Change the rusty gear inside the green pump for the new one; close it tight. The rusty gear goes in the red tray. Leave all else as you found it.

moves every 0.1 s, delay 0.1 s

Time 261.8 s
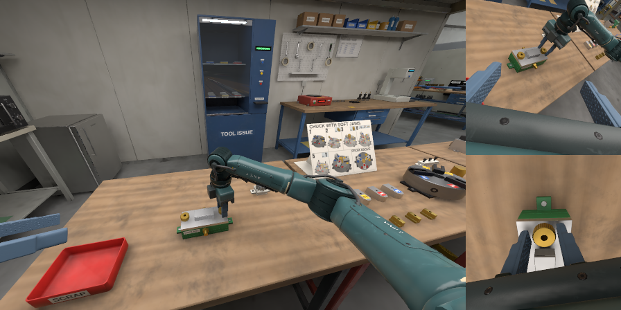C528 R493610351500600500529501404036e560564318 L428556295562539568579467447110e377573194

R500501500500535500500
R500500500500517500500
hold
hold
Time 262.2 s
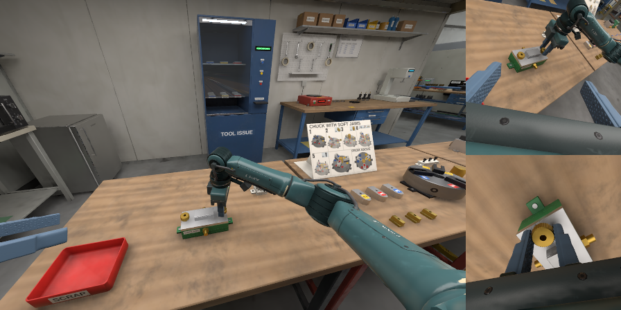C528 R493610351500600500486500401028e559567317 L428556295562539568579467447110e377573195

R500500501500477500500
R500500501500454500500
R500500501500445500500
R500500501500444499500
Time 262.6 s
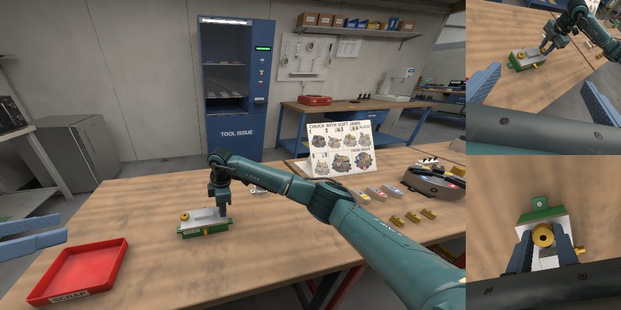C528 R493610351500600500528500404028e559566317 L428556295562539568579467447110e377573195

R500500501500443499500
R500500501500443499500
R500500502500444500500
R500500502500444500500
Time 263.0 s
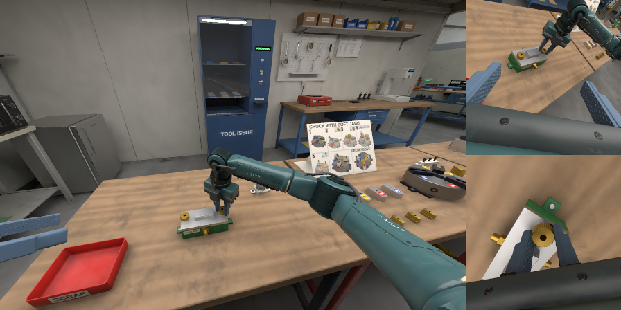C528 R493610350500600500590500456028e560563318 L428556295562539568579467447110e377573195

R500500502501444499500
R500500502501444499500
R500500502501443500500
R499500502501443500500
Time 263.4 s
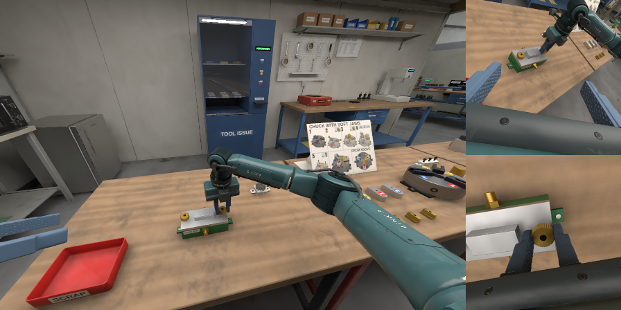C528 R493610350500600499593500537028e561560319 L428556295562539568579467447110e377573195

R499500502501444499500
R499500502501444499500
R499500501501443500500
R499500501501443500500
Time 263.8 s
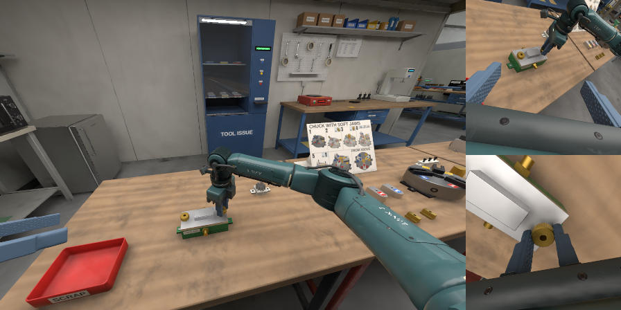C528 R493610351500600499536501593028e561557319 L428556295562539568579467447110e377573195

R499500501501443500500
R499500501501444500500
R499500501501444500500
R499500500501443500500
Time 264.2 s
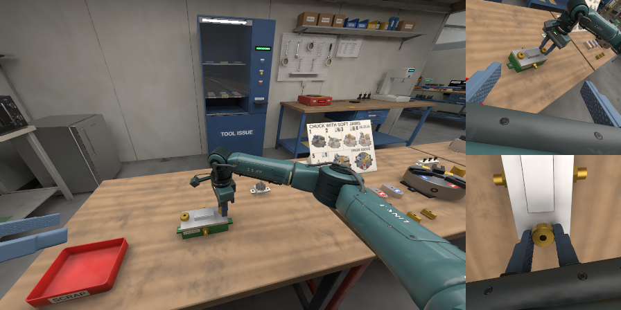C528 R493610351500600499455501589028e561555320 L428556295562539568579467447110e377573195

R499500500501443500500
R499500500500444500500
R499500500500445500500
R500500500500445500500
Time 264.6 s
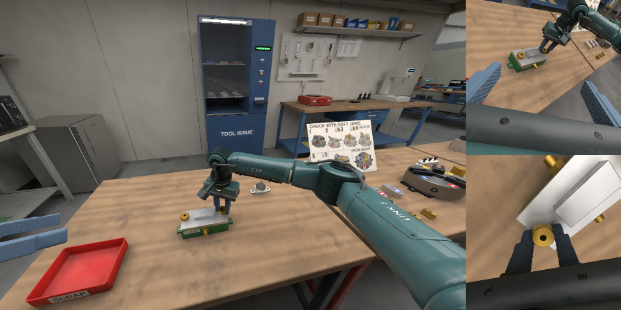C528 R493610351500600500403500526028e561554320 L428556295562539568579467447110e377573195

R500500500500444500500
R500500500500444499500
R500500500500444499500
R500500500501448499500
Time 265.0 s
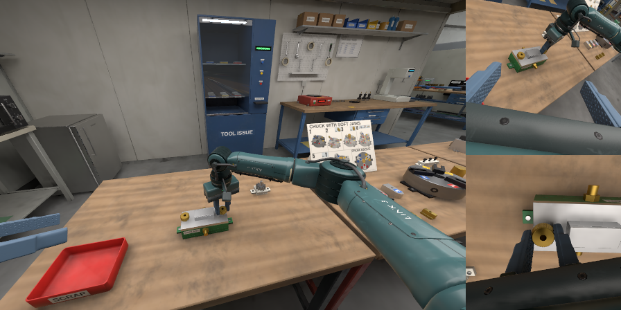C528 R493610351500600500416500446028e561552320 L428556295562539568579467447110e377573195

R500500500501468500500
R501500500500488500500
hold
hold
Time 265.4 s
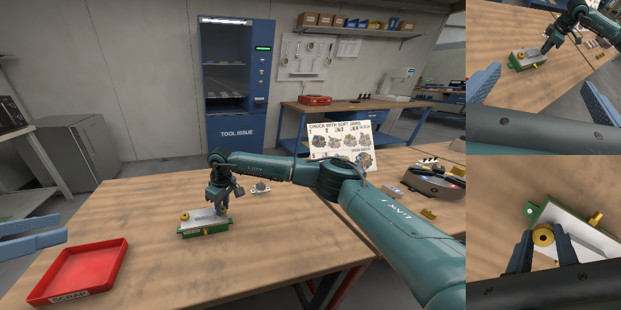C528 R493610351500600500443500418028e561552320 L428556295562539568579467447110e377573195

R501500500500503499510
R501500500500510500508
R500500500500527500500
R500500501500545500500
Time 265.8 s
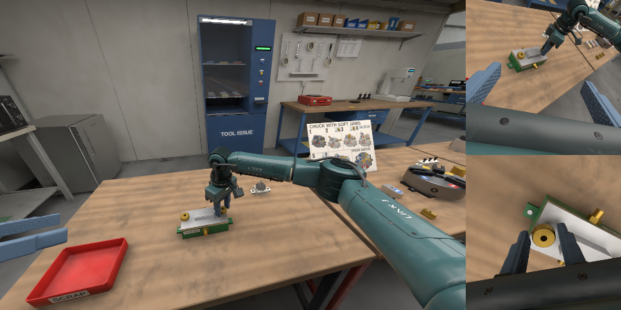C528 R493610351500600500434500425038e561552320 L428556295562539568579467447110e377573195

R499500500500553500500
R500500500500555500500
R500500500500555500500
R500500500500555500500
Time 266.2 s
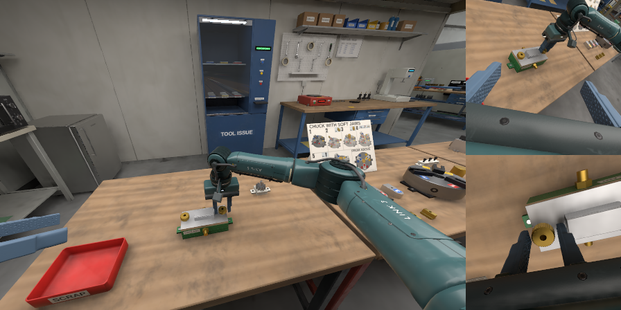C528 R493609351500600500400500493036e561553320 L428556295562539568579467447110e377573195

R500500500500554500500
R500500500501554501500
R500500500501555501500
R500500500500555500500e499507499
